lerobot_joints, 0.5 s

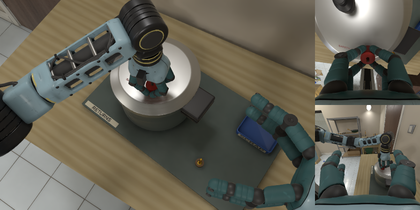R joints 33 19 -1 102 -74 89 -133, 475 -89 436, -1 100 -7, 100 1 -4, 112, tips 19 -66 131, 19 66 131, -19 66 131, -19 -66 131. L joints 66 14 -49 62 51 -106 135, 588 133 210, 0 0 -100, 19 -98 0, 5, tips 19 11 130, 19 -10 130, -19 -7 130, -19 8 130. Torso joints 794. Base. Camera 344 -61 807, 32 24 -92, 51 -86 -5
{"right_j1.pos": 33.5, "right_j2.pos": 19.0, "right_j3.pos": -0.9, "right_j4.pos": 101.5, "right_j5.pos": -74.1, "right_j6.pos": 88.6, "right_j7.pos": -133.5, "right_grip.pos": 100, "right_thumb_x.pos": 18.6, "right_thumb_y.pos": -65.9, "right_thumb_z.pos": 131.2, "right_index_x.pos": 18.6, "right_index_y.pos": 65.7, "right_index_z.pos": 131.2, "right_middle_x.pos": -18.6, "right_middle_y.pos": 65.7, "right_middle_z.pos": 131.2, "right_ring_x.pos": -18.6, "right_ring_y.pos": -65.7, "right_ring_z.pos": 131.2, "left_j1.pos": 65.6, "left_j2.pos": 13.7, "left_j3.pos": -49.0, "left_j4.pos": 61.8, "left_j5.pos": 51.4, "left_j6.pos": -105.6, "left_j7.pos": 134.6, "left_grip.pos": 5, "left_thumb_x.pos": 18.9, "left_thumb_y.pos": 11.5, "left_thumb_z.pos": 129.7, "left_index_x.pos": 18.6, "left_index_y.pos": -9.9, "left_index_z.pos": 130.5, "left_middle_x.pos": -18.6, "left_middle_y.pos": -7.2, "left_middle_z.pos": 130.5, "left_ring_x.pos": -18.6, "left_ring_y.pos": 7.9, "left_ring_z.pos": 130.4, "t1.pos": 793.7, "forward.pos": 0.0, "left.pos": 0.0, "turn_left.pos": 0.0}

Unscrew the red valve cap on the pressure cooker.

{"right_j1.pos": 33.4, "right_j2.pos": 18.9, "right_j3.pos": -0.9, "right_j4.pos": 101.5, "right_j5.pos": -74.1, "right_j6.pos": 88.6, "right_j7.pos": -133.6, "right_grip.pos": 100, "right_thumb_x.pos": 18.6, "right_thumb_y.pos": -65.8, "right_thumb_z.pos": 131.2, "right_index_x.pos": 18.6, "right_index_y.pos": 65.7, "right_index_z.pos": 131.2, "right_middle_x.pos": -18.6, "right_middle_y.pos": 65.7, "right_middle_z.pos": 131.2, "right_ring_x.pos": -18.6, "right_ring_y.pos": -65.7, "right_ring_z.pos": 131.2, "left_j1.pos": 64.3, "left_j2.pos": 12.3, "left_j3.pos": -45.7, "left_j4.pos": 61.8, "left_j5.pos": 48.0, "left_j6.pos": -107.0, "left_j7.pos": 165.0, "left_grip.pos": 11, "left_thumb_x.pos": 19.2, "left_thumb_y.pos": 16.0, "left_thumb_z.pos": 130.0, "left_index_x.pos": 18.6, "left_index_y.pos": -14.6, "left_index_z.pos": 131.0, "left_middle_x.pos": -18.6, "left_middle_y.pos": -11.7, "left_middle_z.pos": 130.9, "left_ring_x.pos": -18.6, "left_ring_y.pos": 12.3, "left_ring_z.pos": 130.8, "t1.pos": 794.1, "forward.pos": 0.1, "left.pos": 0.0, "turn_left.pos": 0.0}
